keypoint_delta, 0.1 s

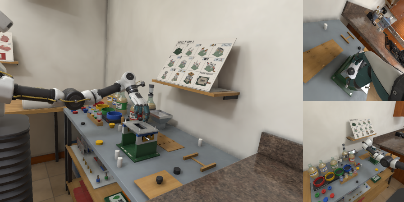R -34 317 993, 0 100 0, 73 0 -68, 56, tips 15 15 124, 23 87 126, 6 85 125, -10 41 66, -22 39 60. Base. Camera 471, 2 22 98, 100 -8 0

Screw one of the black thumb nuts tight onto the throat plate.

R500500500511500490489500510t500503500i500489500m500488500r500500500l500500500 B500500500
